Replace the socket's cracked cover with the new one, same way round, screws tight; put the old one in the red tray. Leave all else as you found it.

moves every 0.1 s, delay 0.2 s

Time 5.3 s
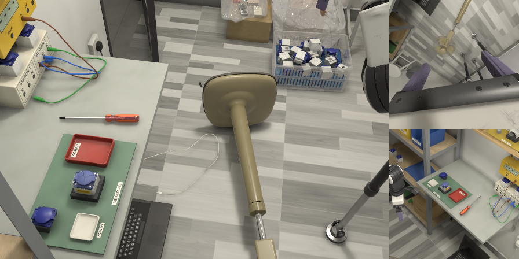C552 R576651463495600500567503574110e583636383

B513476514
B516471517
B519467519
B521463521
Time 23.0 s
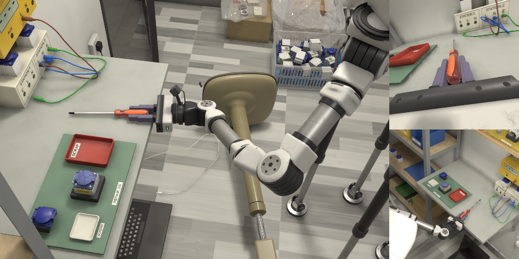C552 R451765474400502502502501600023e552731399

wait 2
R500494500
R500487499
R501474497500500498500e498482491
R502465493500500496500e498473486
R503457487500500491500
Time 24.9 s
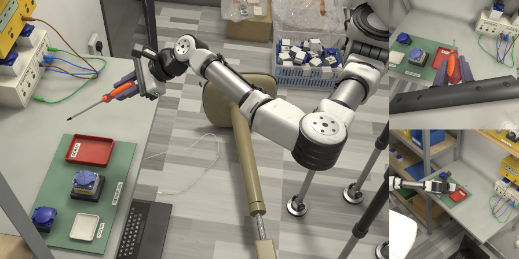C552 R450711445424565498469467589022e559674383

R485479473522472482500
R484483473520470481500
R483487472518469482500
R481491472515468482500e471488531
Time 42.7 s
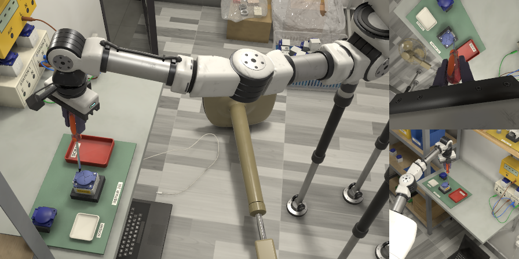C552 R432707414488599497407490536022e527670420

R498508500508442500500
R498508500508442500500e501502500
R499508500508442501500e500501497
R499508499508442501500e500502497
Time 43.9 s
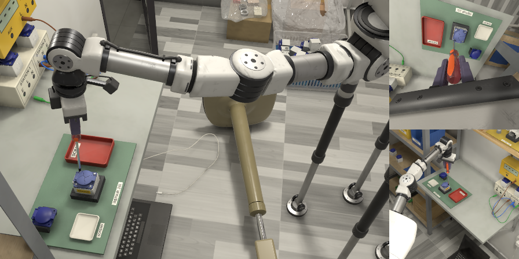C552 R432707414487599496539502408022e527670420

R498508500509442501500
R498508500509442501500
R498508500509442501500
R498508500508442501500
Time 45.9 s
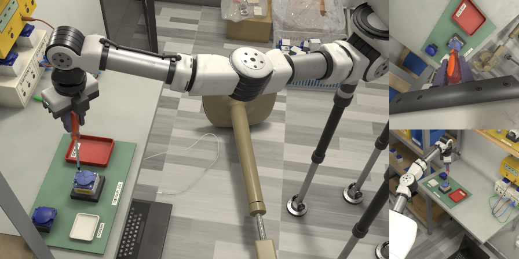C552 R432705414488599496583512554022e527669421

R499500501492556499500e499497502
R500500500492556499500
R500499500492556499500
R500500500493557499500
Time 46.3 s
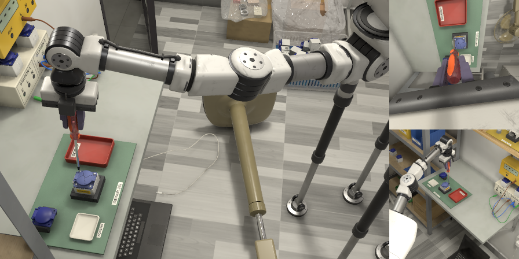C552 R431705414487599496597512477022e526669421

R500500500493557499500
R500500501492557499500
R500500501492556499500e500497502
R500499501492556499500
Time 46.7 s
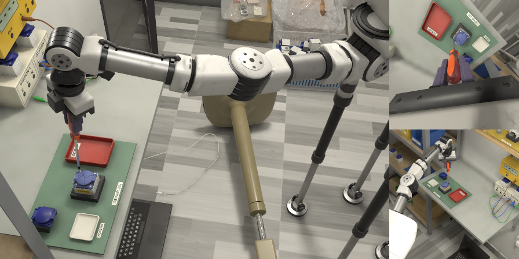C552 R431705414488599497550504413022e526670421

R500499500492557499500
R501500501493557499500
R501501500493557499500
R501500500492557499500
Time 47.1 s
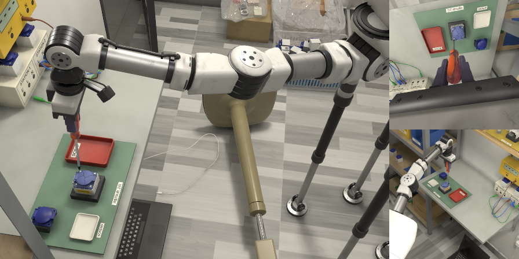C552 R431705414488599497482495402022e526669422

R500500500492557499500e500497502
R500499500492556499500
R501499500493556499500
R501500501493557499500
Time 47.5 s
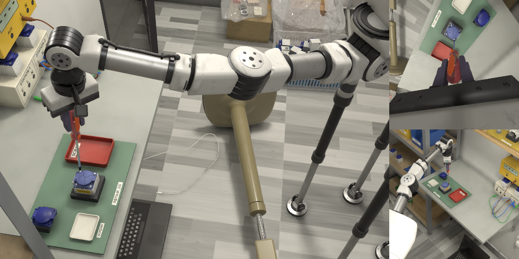C552 R432705414488599497412488455022e526669422

R501500500492557499500
R500500500492557499500e501499499
R500500499493556499500
R500499499494553499500
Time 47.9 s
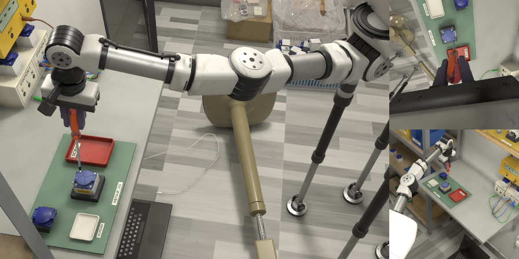C552 R432705415489599496404490524022e526670421

R501500499496534500500
R500500500498514500500
hold
hold
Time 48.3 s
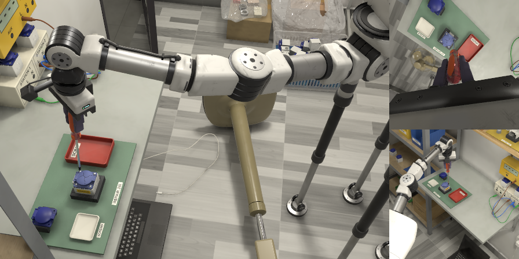C552 R432705414488599497434495575022e526670421

R500500500
R500501500
R500504500
R500506500
R499507499
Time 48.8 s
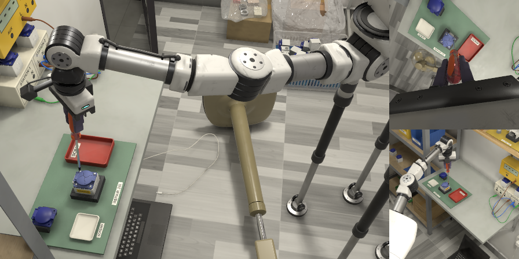C552 R432706414488599496435495576022e526670421

R499508499500497500500
R498508500503478500500e501502500
R498508500506457500500
R498508499507445500500
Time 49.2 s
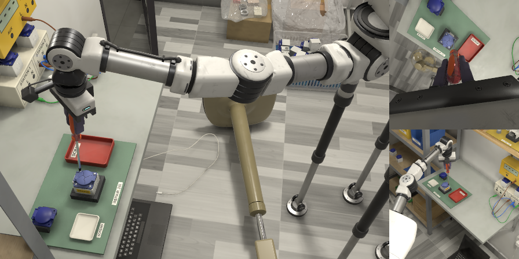C552 R432707414488599496434495575022e527671420

R498508500508442500500
R498508500508442501500e499501499
R498508500508442501500e500501498
R498508499508442501500e499502499
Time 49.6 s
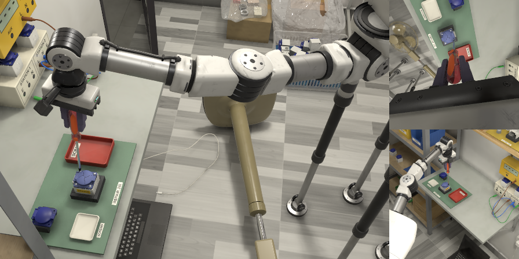C552 R432707414488599497401488506022e526670421

R498508499508442500500e500503501
R498508499508442500500e500503501
R498508500508442501500e499503498
R498508500509442501500e500504498
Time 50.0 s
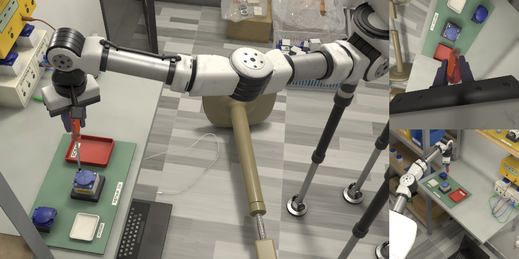C552 R432706414488599496427489432022e526670421

R498508499509442501500e500504498
R498508500509441501500e500504497
R498508500508441501500e500503497
R498508500509442501500e500503497
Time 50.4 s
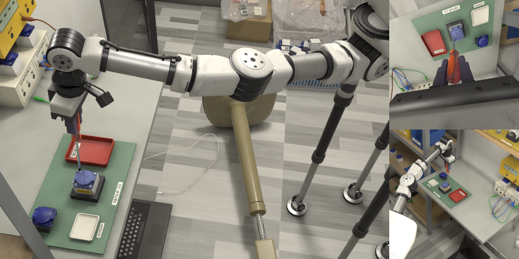C552 R432706414488599497499496400022e527670420

R498508499509442501500
R498508500509442501500
R498508500508442501500
R498508500508442501500
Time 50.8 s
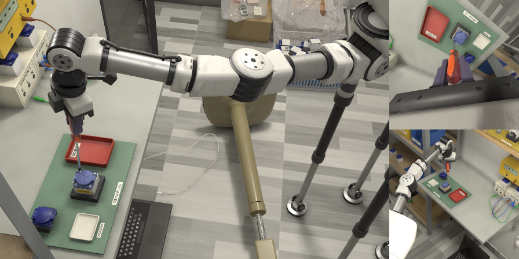C552 R432706414488599496565505424022e527670420

R498508500509442501500e501502498
R498508500509442502500e500501496
R498508500508442502500e500502496
R497508500508442501500e501504499
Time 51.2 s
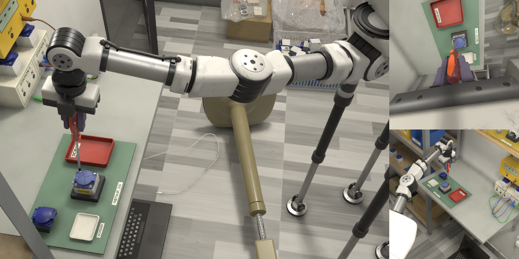C552 R432706414488599496599512495022e526670420

R497508500508446501500e501503499
R497508500505464501500
hold
hold
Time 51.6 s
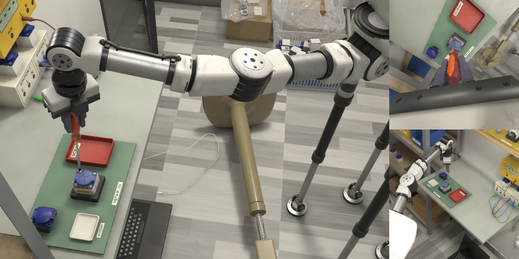C552 R432706414488599496573512568022e526670421

hold
R498504499501499501500
R499500499
R499497500
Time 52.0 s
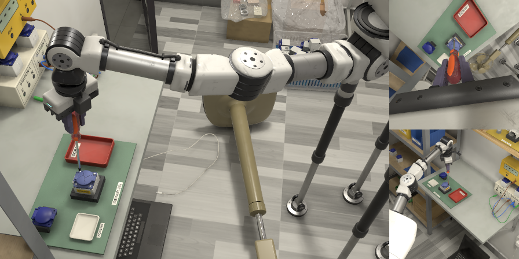C552 R432706414488599496564511576022e526670421

R499495501500503500500
R499495501497522500500
R500498500494543500500
R500500499493554499500
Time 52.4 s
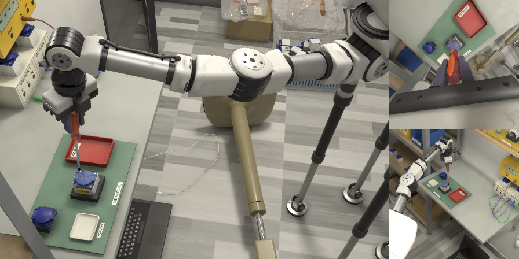C552 R432705414488599496564510576022e526669421

R500500499493556499500
R499500501493556499500
R499500500492556499500e501498502
R500500501492557499500
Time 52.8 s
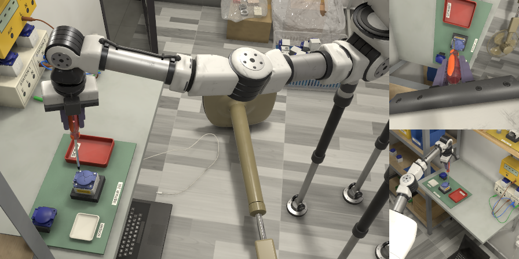C552 R431705414487599497599513507022e526670421

R500499500492557499500
R500500500493557499500
R500500501493556499500
R500500501492556499500e500497502
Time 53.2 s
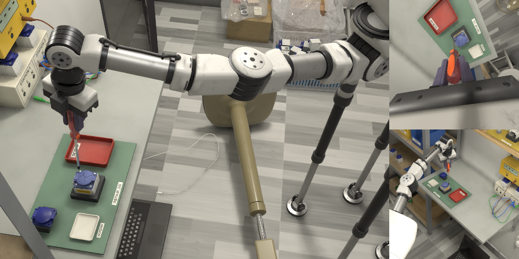C552 R431705414487599497573507433022e526670421

R500500501492557499500
R500499500492557499500
R500500501493557499500
R500500500492557499500
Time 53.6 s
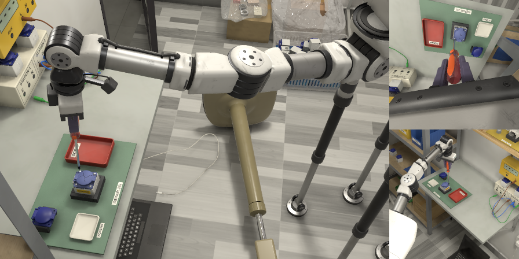C552 R431705414488599497502497400022e526669422

R501500500492557499500
R501500500492556499500e501497498
R501500500493556499500
R501499500493557499500
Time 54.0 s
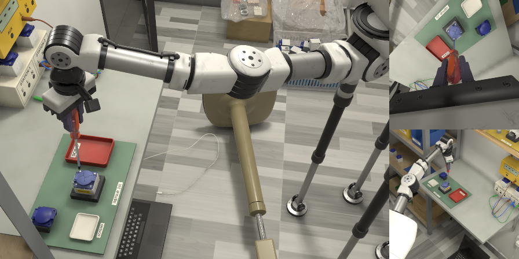C552 R431705415488599497429490430022e526669422

R501500500493557499500
R500500500492557499500
R500500500492557499500
R501500500492557499500e502497497
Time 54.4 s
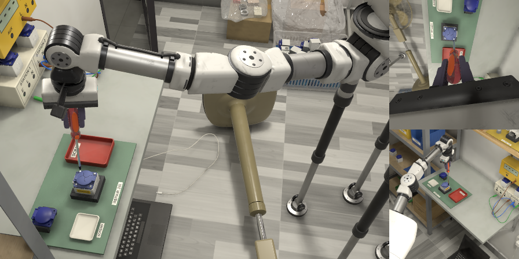C552 R432705415489599497401488494022e526669422

R501500499493553499500
R501499499496534500500
R500500500499513500500
R500500500500502500500
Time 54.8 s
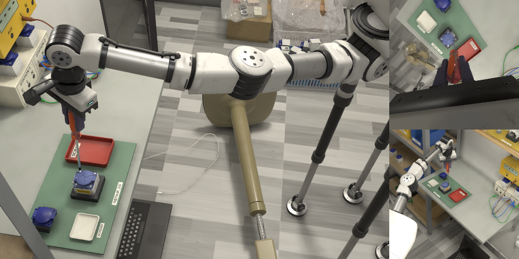C552 R432705414489599496431495573022e527669421

hold
hold
R500500500
R500502500
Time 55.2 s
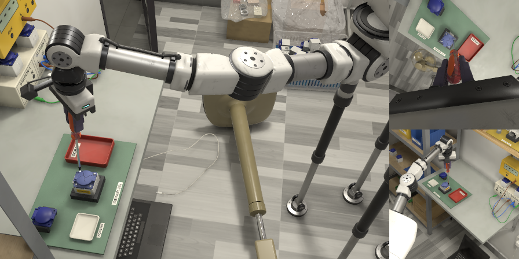C552 R432705414488599496435495576022e527669421

R499504500
R499506499
R499507500
R499508500500497500500
R498509500503478500500
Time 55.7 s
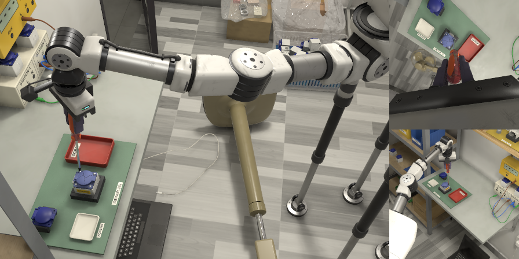C552 R432706414488599496435495576022e527670420

R498508499506457500500
R498508499508445501500
R498508500508442501500e500502498
R498508500508442501500e499501499
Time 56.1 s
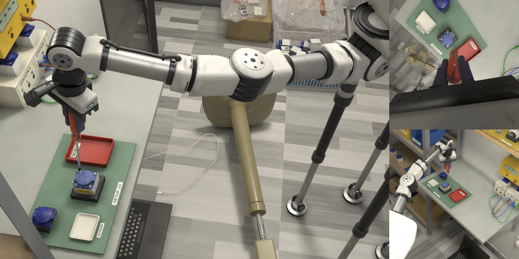C552 R432706415488599496416492554022e526670421

R498508500508442500500e499501502
R498508499508442500500e499503502
R498508499509442501500e498503499
R498508499509442501500e500504498
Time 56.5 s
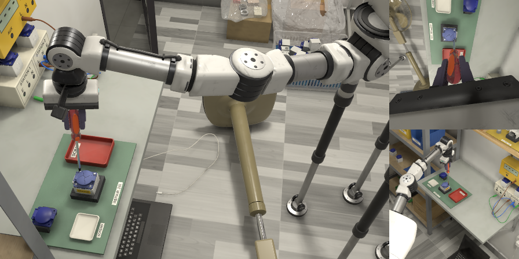C552 R432706415488599496404487476022e526670421

R498508500509442501500e499504498
R498508500508442500500e501503500
R498508500509442501500
R498508499509442501500
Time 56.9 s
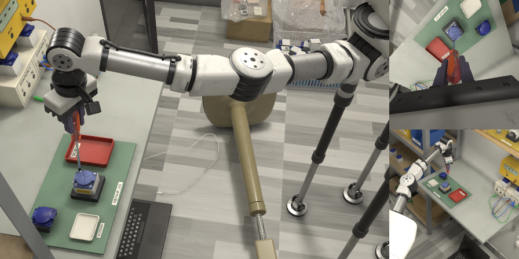C552 R432706414488599496460492409022e526670421

R498508500509442501500
R498508500509442501500
R498508500509442501500e501502497
R498508500509442501500e501501498
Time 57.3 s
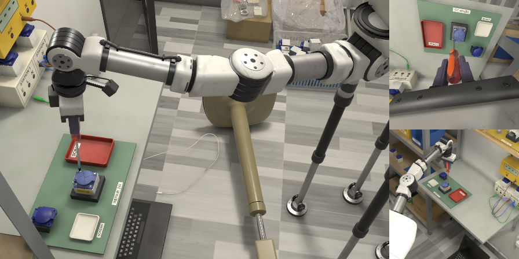C552 R432706414488599496539501408022e526670420

R498508500509442501500e500503498
R498508500509442501500e500505498
R498508500509442501500e501504498
R498508500509442501500e501503498
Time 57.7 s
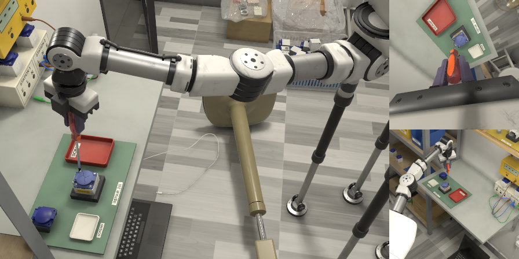C552 R432706414488599496593510465022e526670420

R498508500508442501500e502503498
R498508500508442502500
R497508500508445501500
R497508499506464501500
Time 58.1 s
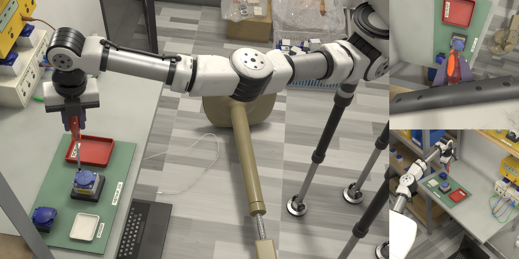C552 R432706414488599496593513535022e527670420

R497508500503485501500
R498508500501496501500
hold
hold
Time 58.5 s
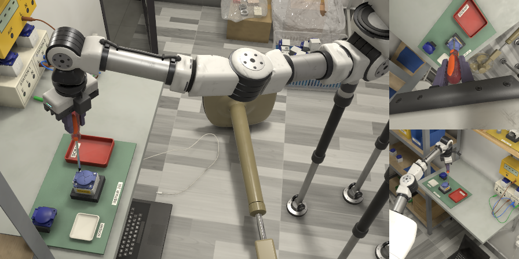C552 R432706414488599496564511576022e526670421

R497504499
R498500500
R498497500
R499495500500503500500
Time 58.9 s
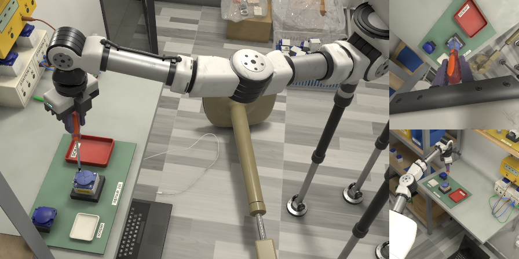C552 R432706414488599496563511577022e527670420

R500495500497522500500
R500497500494543500500
R500500500493555499500e502498498
R499500500493556499500
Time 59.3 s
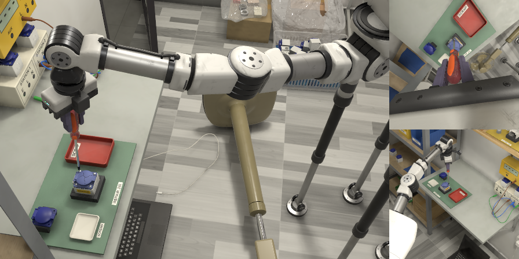C552 R432705414488599496577512563022e526670421

R499499500493556499500
R500500500493556499500
R500500500492557499500
R500500500492557499500
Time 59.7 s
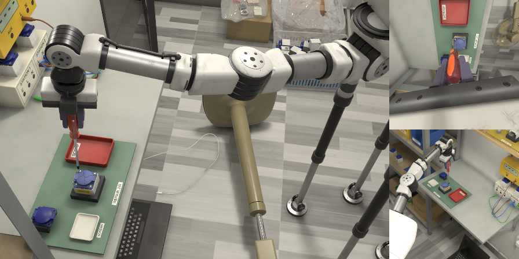C552 R431705414487599497599513497022e526669421

R500500501492557499500e498497502
R500500501492556499500
R500499500492556499500
R500500500493557499500
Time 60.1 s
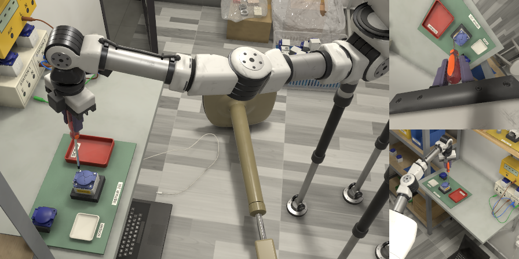C552 R431705414488599497566506425022e526669422

R500500501493557499500
R500500501492557499500e500498502
R501500501492557499500
R501500500492556499500
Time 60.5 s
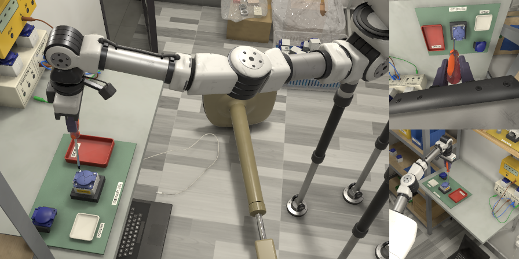C552 R431705414488599498492497400022e526670422

R501500500492556499500
R500500500492557499500
R501500500493557499500e500497499
R501500500493557499500
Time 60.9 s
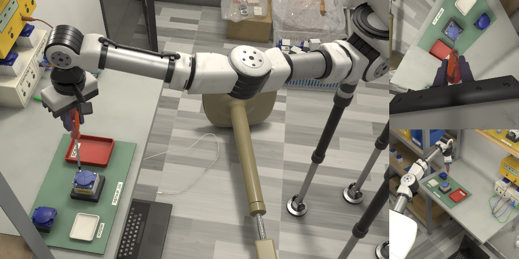C552 R432705415488599497423489438022e526669422

R501499500492557499500
R500500500492557499500
R500500499493556499500
R500500499494552499500
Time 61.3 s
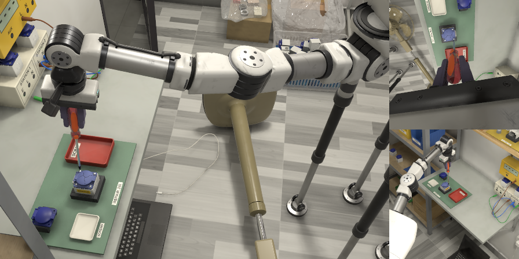C552 R432705415488599497402489515022e526669421

R501500500495534499500e501496499
R501500500498514500500
hold
hold
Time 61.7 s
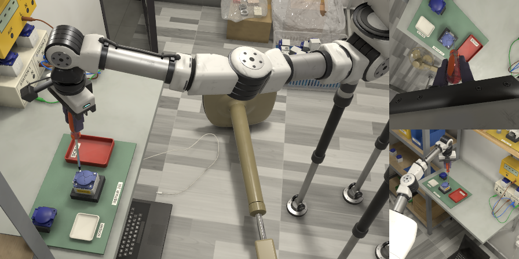C552 R432705415489599496434496575022e527668421

R499500500500500500500
R499501500
R499504500
R499507500
